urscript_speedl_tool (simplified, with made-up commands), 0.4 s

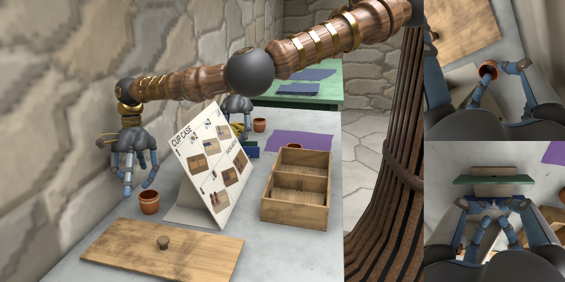R 84 532 1323, -2 99 -17, 62 -12 -78, 33, tips 0 -27 179, 26 0 179, 0 26 179, -26 0 179. L -246 524 956, 1 98 -20, -100 1 -4, 26, tips 0 23 179, 146 0 158, 0 -23 179, -146 0 158. Base. Camera 624, -1 38 93, 100 3 0

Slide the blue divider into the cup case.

right: speedl(in_tool([0.003, -0.002, 0.006, 0.00, 0.00, 0.00]), a=5)
right: rq_move(211)
right: set_thumb([0.000, 0.000, 0.000])
right: set_index([0.000, 0.000, 0.000])
right: set_middle([0.000, 0.000, 0.000])
right: set_ring([0.000, 0.000, 0.000])
left: speedl(in_tool([0.000, 0.000, 0.000, 0.00, 0.00, 0.00]), a=5)
left: rq_move(221)
left: set_thumb([0.000, 0.000, 0.000])
left: set_index([0.000, 0.000, 0.000])
left: set_middle([0.000, 0.000, 0.000])
left: set_ring([0.000, 0.000, 0.000])
set_base([0.000, 0.000, 0.000])
